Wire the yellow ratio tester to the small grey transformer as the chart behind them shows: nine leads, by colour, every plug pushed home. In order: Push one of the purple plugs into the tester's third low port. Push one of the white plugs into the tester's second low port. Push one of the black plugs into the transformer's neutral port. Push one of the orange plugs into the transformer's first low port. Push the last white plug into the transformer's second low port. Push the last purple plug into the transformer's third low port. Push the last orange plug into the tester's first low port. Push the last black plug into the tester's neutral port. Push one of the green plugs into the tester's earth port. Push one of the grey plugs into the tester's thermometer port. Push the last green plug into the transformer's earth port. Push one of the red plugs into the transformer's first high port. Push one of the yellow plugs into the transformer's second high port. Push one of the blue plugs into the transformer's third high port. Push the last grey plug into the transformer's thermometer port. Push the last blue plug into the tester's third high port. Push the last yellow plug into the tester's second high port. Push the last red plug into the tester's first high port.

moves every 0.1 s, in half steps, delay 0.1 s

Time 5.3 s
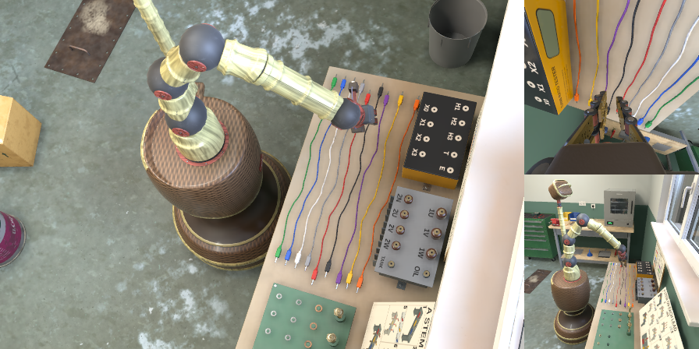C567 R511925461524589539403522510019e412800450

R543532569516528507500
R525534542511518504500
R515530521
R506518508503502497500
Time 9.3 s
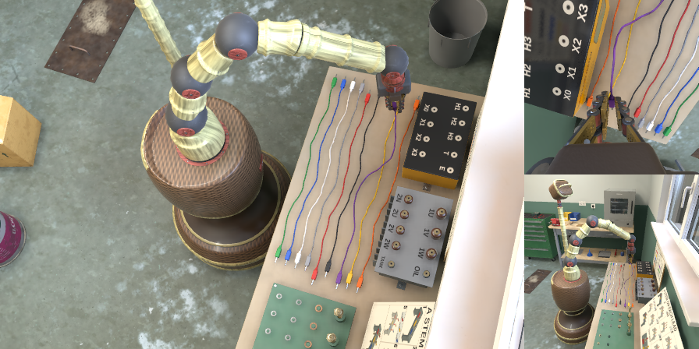C567 R530921465505600502400505493012e431806460

R521456451441468495500
R517460452443468491500
R513460450445466484500
R511462448446464480500
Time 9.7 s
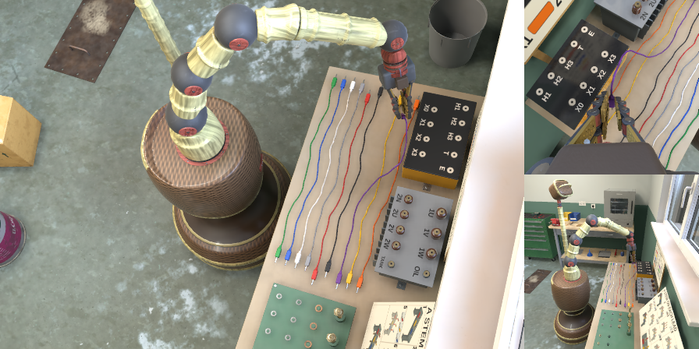C567 R534912454514592463405502468012e430806467

R509466448448464476500
R507472447451462473500
R507482444457460474500
R509494443462462474500
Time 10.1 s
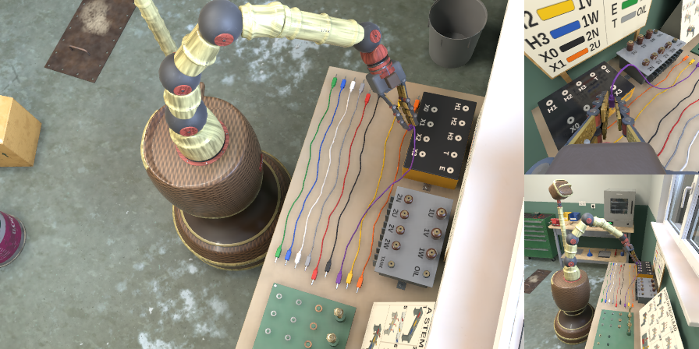C567 R536906443542568440417501444012e421803468

R514510446473470478500
R519522455483478486500
R521522463492488494500
R518518475
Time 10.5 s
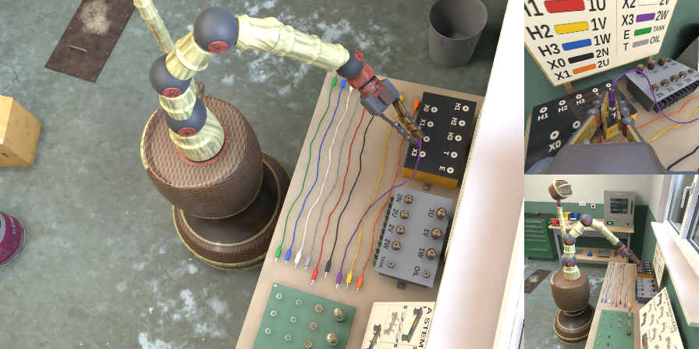C567 R540909432561551440430500428012e419805465

R510508487
R502502493
hold
hold
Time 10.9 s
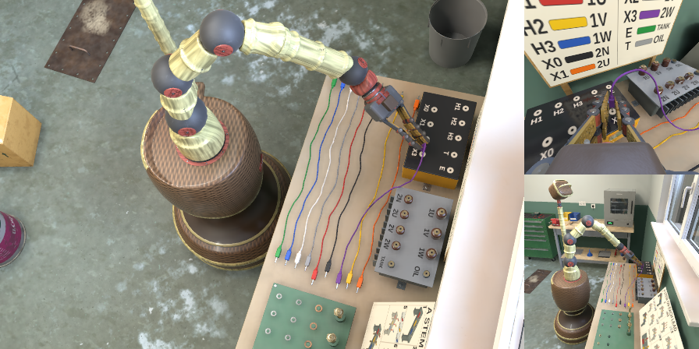C567 R543911429562551440431500428012e421807464

hold
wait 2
R499500498499500498500
R499504498
R499508498499500498500
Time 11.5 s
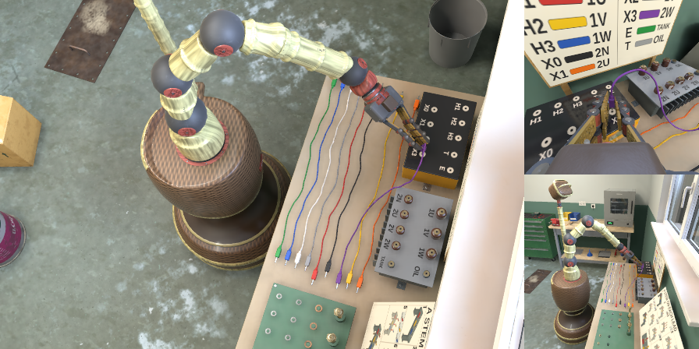C567 R543911429562550440431500428012e422807464

R499508498
R499508498499500498500
R499508498
R497508500
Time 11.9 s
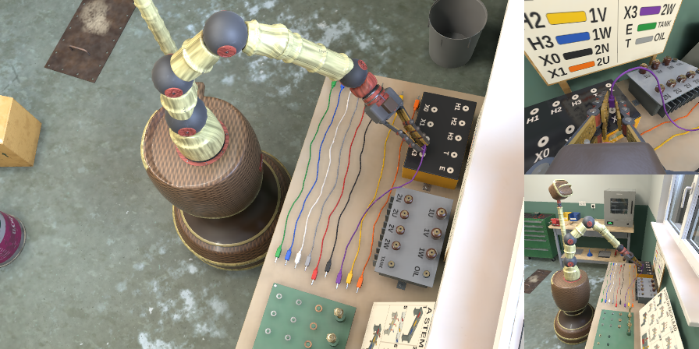C567 R543914429563549439431500428012e423808464

R497506500
R499508498
R499512498
R499514498
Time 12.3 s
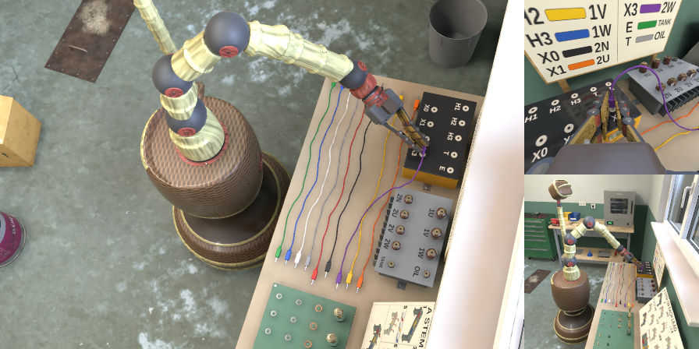C567 R543915429563548439431500428012e424809464

R497514497
R496514498
R496518498
R496522498
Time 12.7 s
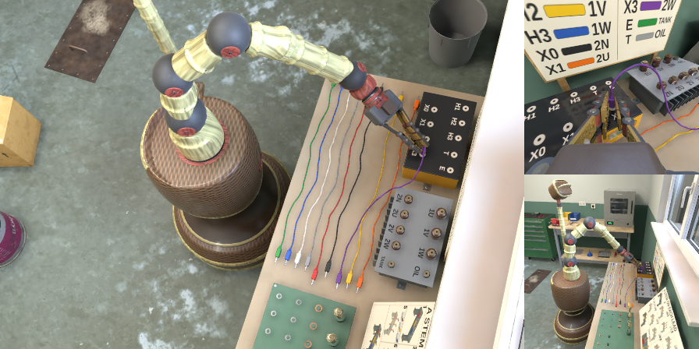C567 R543917429563547439431500428012e425810465

R497524497
R497522497
R497526497
R497530497
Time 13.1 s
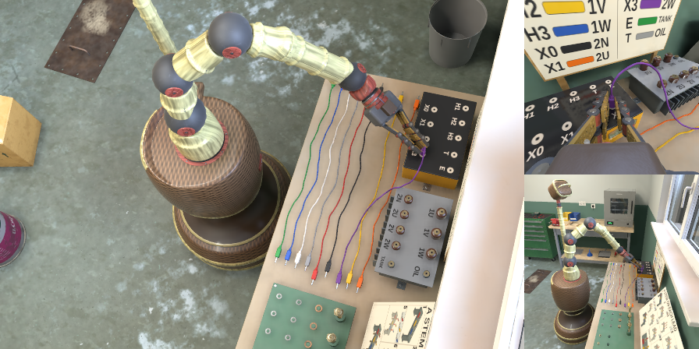C567 R543918429564547439430500428012e427811465

R499498498503500503500
hold
R499498498503498503500
hold
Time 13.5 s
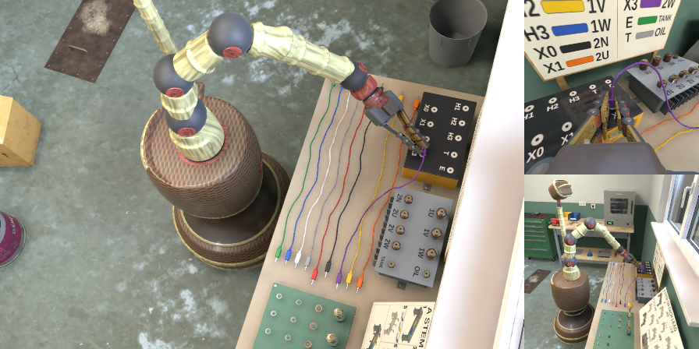C567 R543918429563548439430500429012e426811465

hold
hold
R497496500500500500500
hold
hold
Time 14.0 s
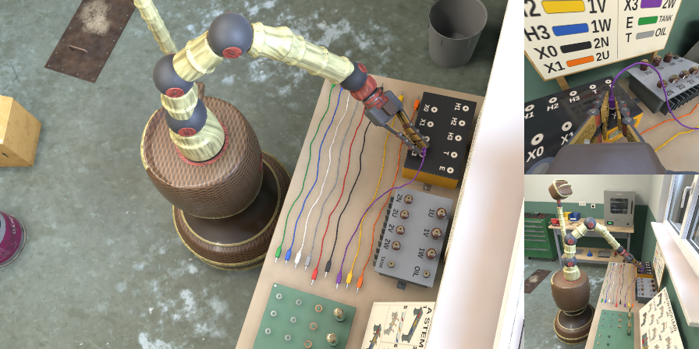C567 R543918429563548439430500428012e426811465

hold
R496496498500500500500
hold
hold
hold
R499496498500500500510
R499496498500500500507
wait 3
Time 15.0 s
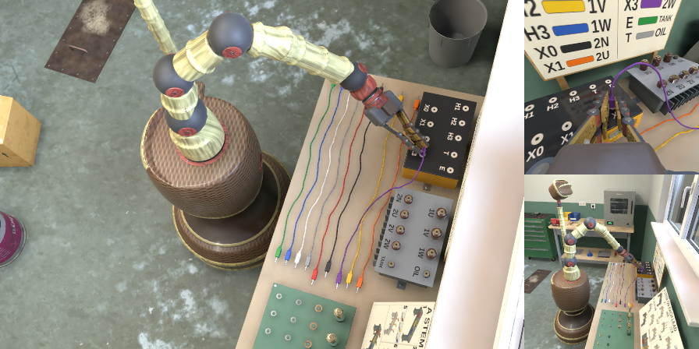C567 R543918429563548439430500428012e426811465

hold
hold
R496498498501500502500
R493496501504498502500
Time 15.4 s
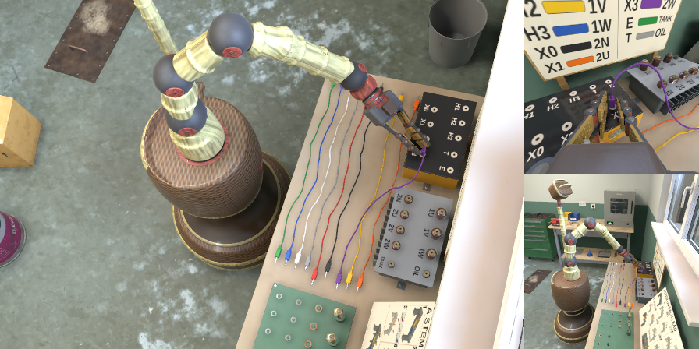C567 R543918429563548439430500428019e426811465

R490488506504500502500
R483478514503504503500
R474464525508512509500
R466456534516520515500
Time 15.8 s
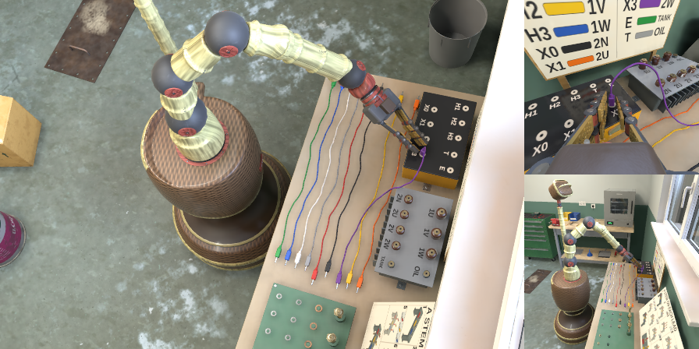C567 R541916431562550439430500429019e423809465

R462458542525528521500
R461468546533534527500
R460484552540538529500
R457502557547538528500
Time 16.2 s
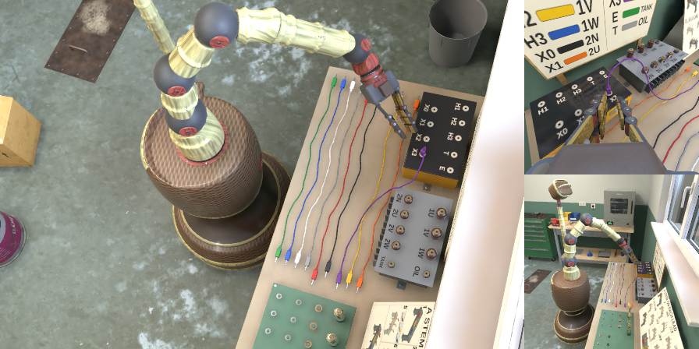C567 R533908440542568440418500443019e419803467

R452516561550536525500
R450520561552536521500
R447522561555534516500
R445524559559532511500
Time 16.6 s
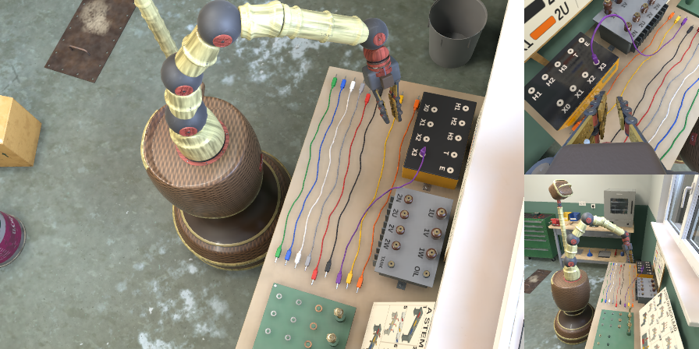C567 R524911454513591461406500467019e421802467

R441526558558532506500
R440528559557532502500
R437528561557532496500
R434530564556534492500
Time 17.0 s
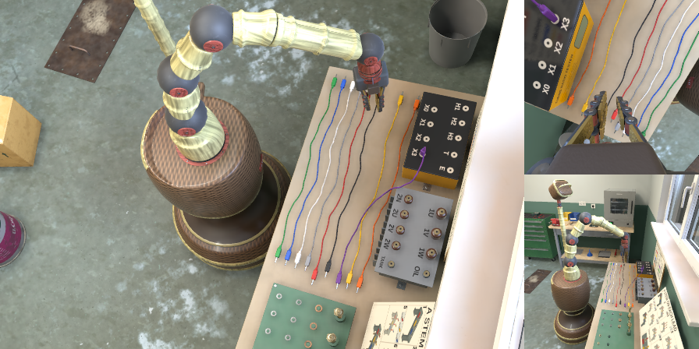C567 R512917467504600499401504490019e416799462

R434532564552534487500
R435534563548534486500
R447538555538530486500
R464544544527524488500
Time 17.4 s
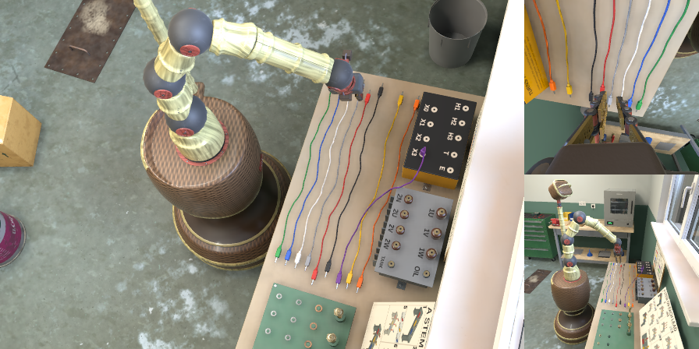C567 R498925482517592534402512518019e404796459

R481544530518514493500
R494538515509506498500e525514502
R500524506e525508502
R498510501502502499500e514504501
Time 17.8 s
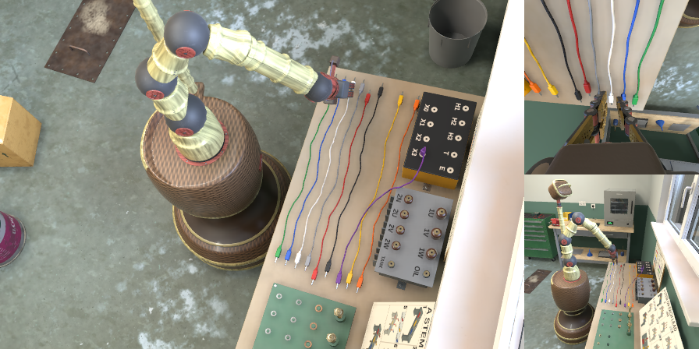C567 R494934489527586543406514531019e404799459

Re506502500
hold
hold
hold
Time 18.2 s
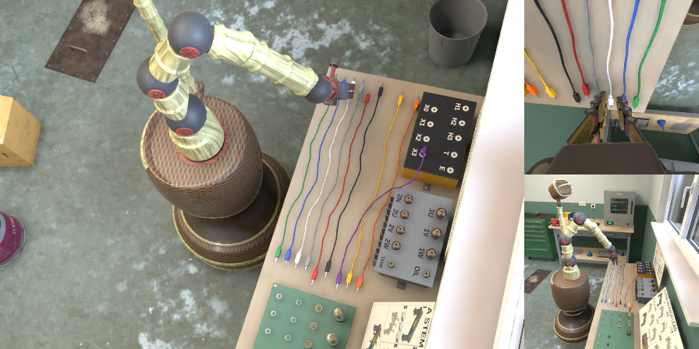C567 R494935489528586544406514531019e405799459

R501500502
R502502506
R506508516
R509514523
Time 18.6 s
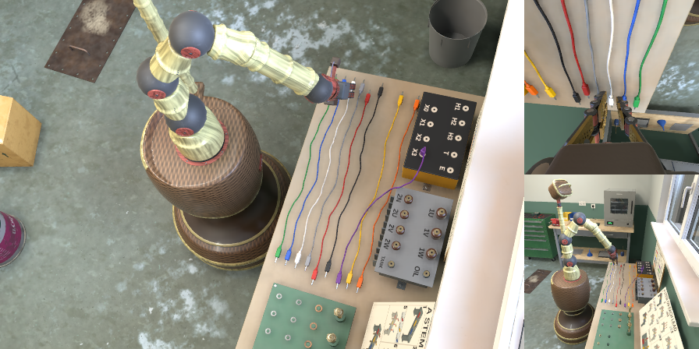C567 R494936490528586544406514531019e405799460

R508518522498502501500
R506518513500502500481
R502512506
R498506501
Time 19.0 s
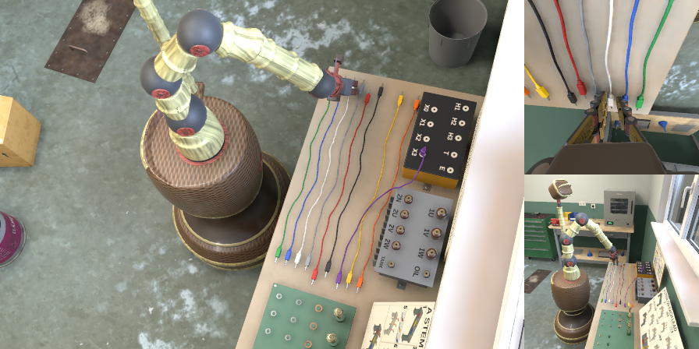C567 R497940495527586543406514532019e410801461

hold
hold
hold
hold
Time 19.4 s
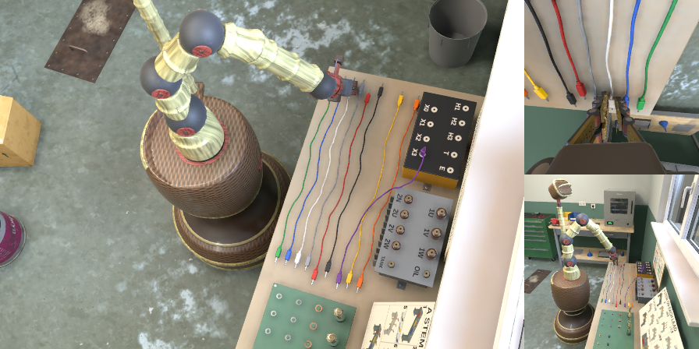C567 R497941495528586543406514532013e411802462

hold
hold
R497496500
R497492500
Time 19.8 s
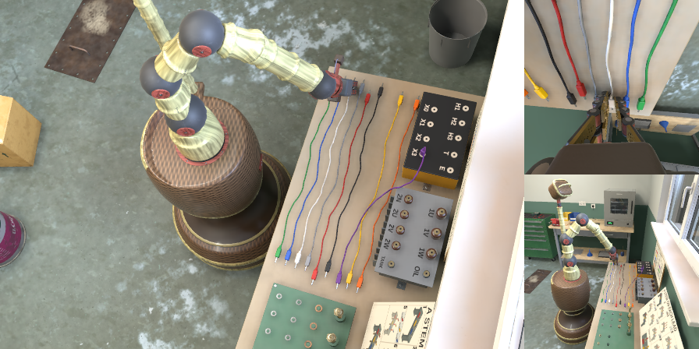C567 R497941495528586543406515532012e410802462

R497480497498498501500
R499466493497496503500
R511452482491488505500
R528444471482478507500
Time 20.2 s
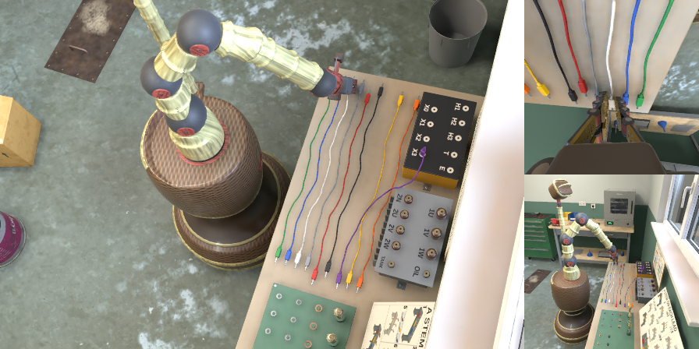C567 R497938495527587542406514531012e409800461

R546446456474468509500
R559450442464462510500
R563454439455462509500
R565454440451462507500
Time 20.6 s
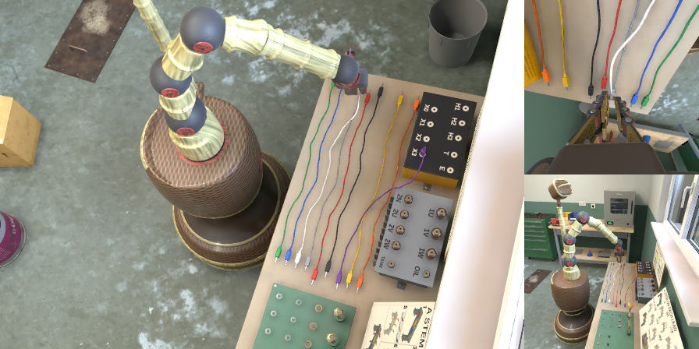C567 R506927486513594530401511507012e414798461

R562452443447464503500
R559452442446466498500
R554454446444466492500
R551458446443466488500
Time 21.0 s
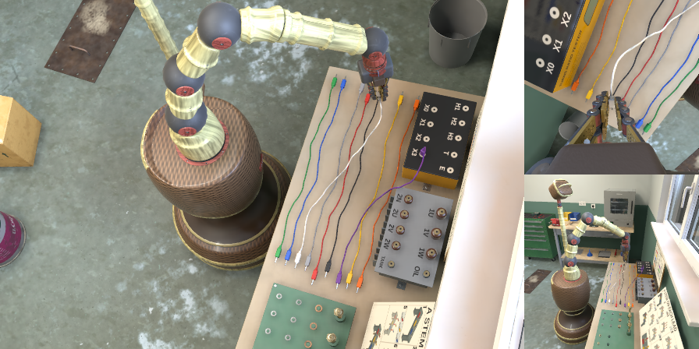C567 R519918474506600496403505478012e422801465

R550460447443468483500
R548460449444468477500
R544464447443466473500
R542470444444466468500
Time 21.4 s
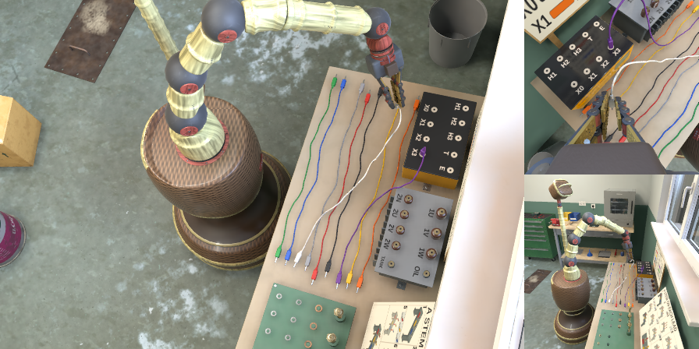C567 R530910462522589459411501454012e423802470

R540482442450466466500
R540494442457466465500
R540510448468472472500
R537520453480480480500
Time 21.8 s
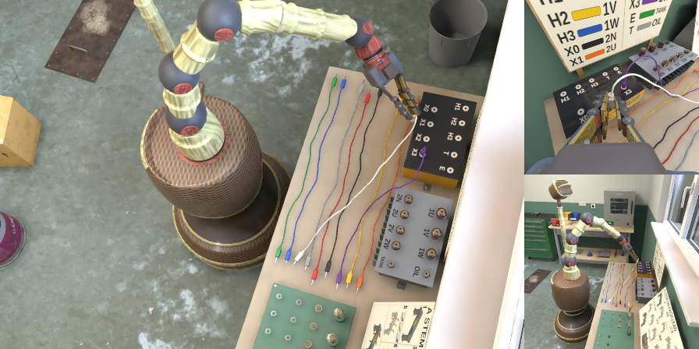C567 R540906449552561440425500434012e421803471

R530522464491490489500
R521518475
R510508487499498498500
R502500493
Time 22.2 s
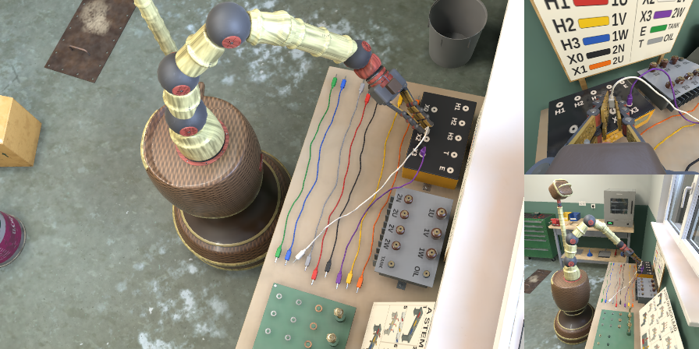C567 R547911442562550440431500428012e426807469

R497498497
hold
hold
hold
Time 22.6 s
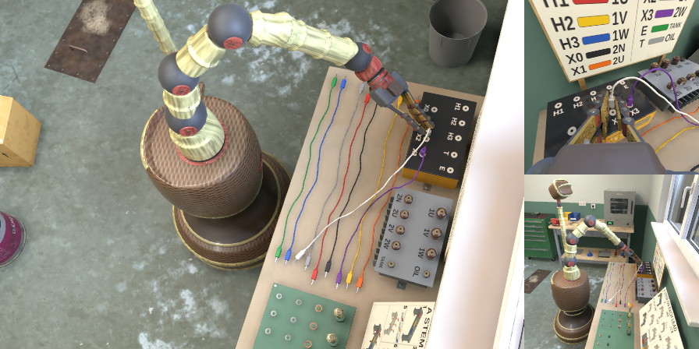C567 R547911441563550440431500427012e426808469

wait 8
R496500498
R495506497500500497500
R496508498
R497508500
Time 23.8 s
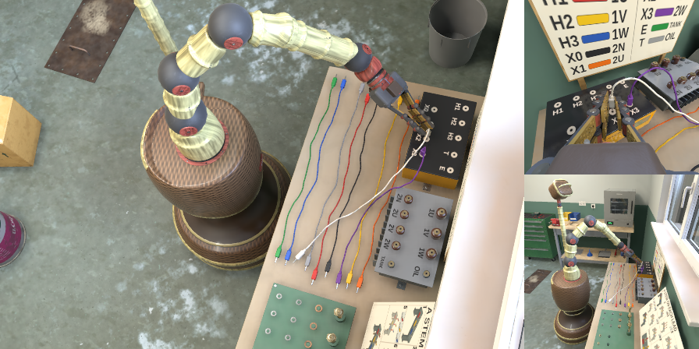C567 R547912441563549440431500427012e426808469

R497508500
R497508497
R497508497
R497508497
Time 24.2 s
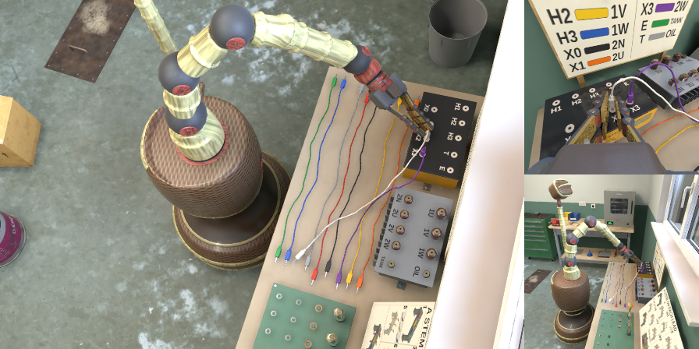C567 R547915441564549440431501427012e428809469

R497512497
R497514497
R497514497
R496512498
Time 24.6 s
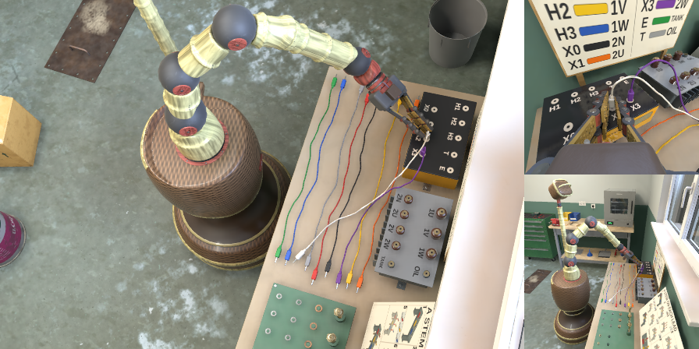C567 R547916441564549440431501427012e429810469

R496516498
R497520497
R497524497
R497526497
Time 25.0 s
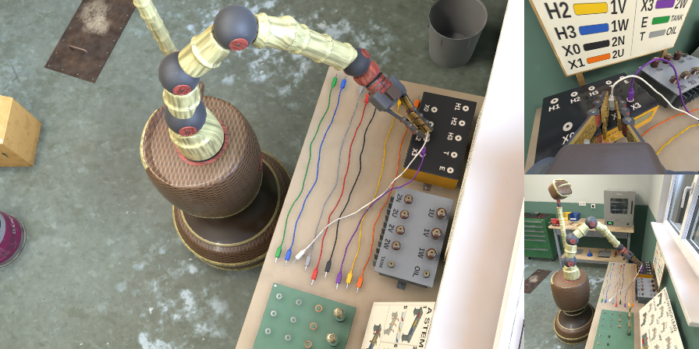C567 R547917441564548440431501427012e430811470

R496524498
R497528497
R499498498503500503500
hold
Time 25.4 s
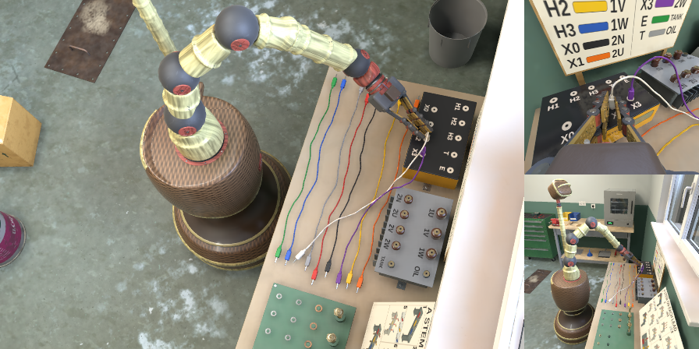C567 R547918441565546439431501428012e431812470

hold
hold
hold
hold
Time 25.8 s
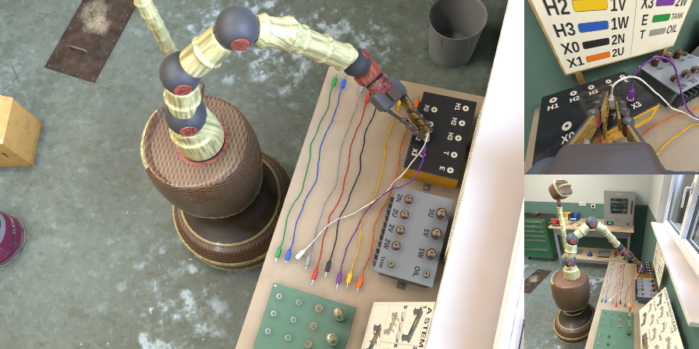C567 R547918441564548440431501428012e430812470

R496498498501498502510
R496498498503498503507
R496498498501500502500
hold
hold
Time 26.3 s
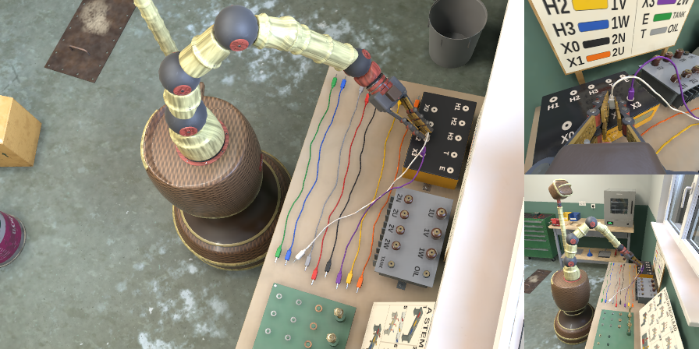C567 R547918441564549440431501427012e429811470

hold
hold
R497496500
R493492504
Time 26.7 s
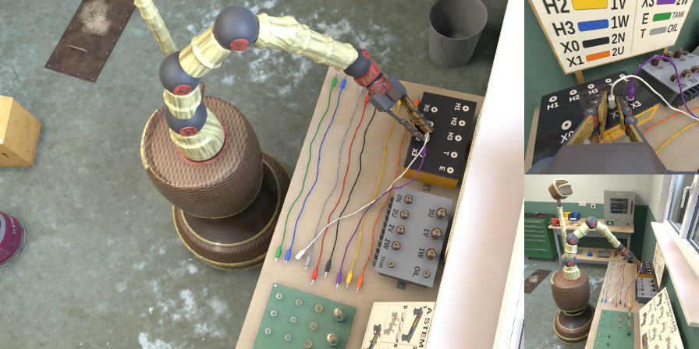C567 R547918441564549440431500427019e429811470

R485482510500500503500
R477472519495498510500
R467460533487496519500
R461454531479496531500
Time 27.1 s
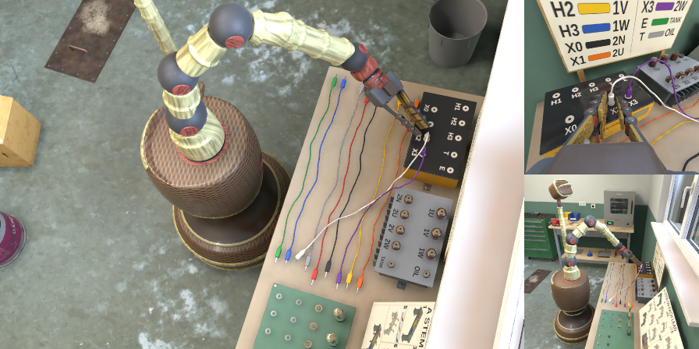C567 R543915445562550439432495427019e426809470

R455458512472494545500
R453470482470490554500
R453484451472488560500
R451494426475488563500
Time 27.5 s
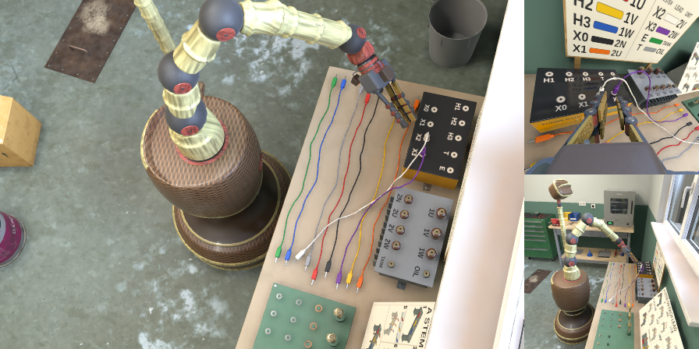C567 R534907445548556432445459427019e422804472

R452500415478486563500
R451502411482484562500
R448502411488484563500
R446504412492482562500
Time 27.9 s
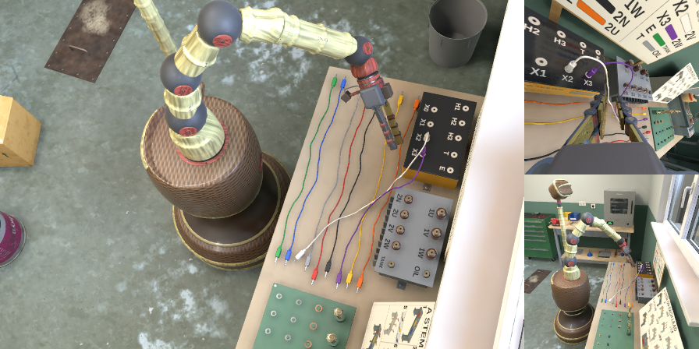C567 R523908427528564428481430431019e421801467

R446508412495480562500
R445512410498478559500
R445520410502478558500
R443524412507476557500
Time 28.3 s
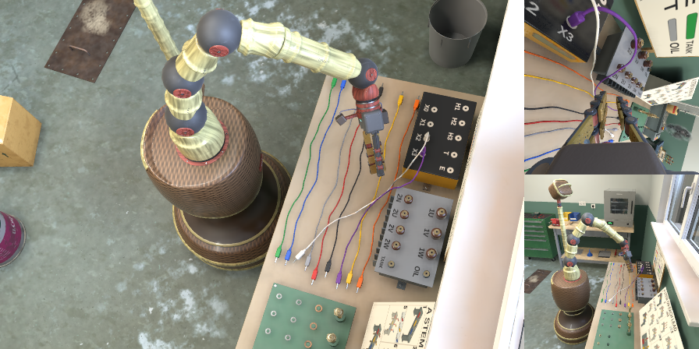C567 R512911409509570429525430433019e421800460

R443528414511472559500
R442528413514468556500
R441528411518468553500
R439526413521466550500
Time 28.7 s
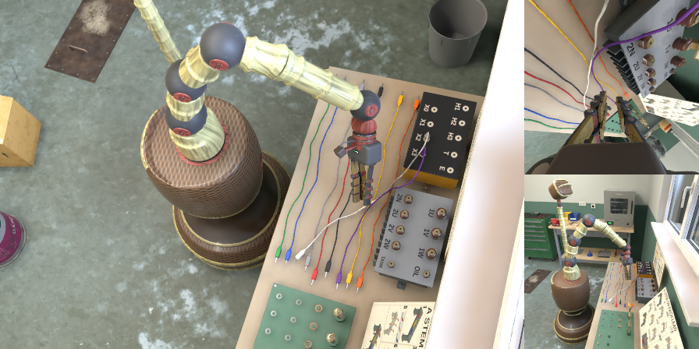C567 R500918390492577436564455438019e424801451

R438524414524464547500
R439524415527462545500
R440524417528462539500
R445528423526468533500
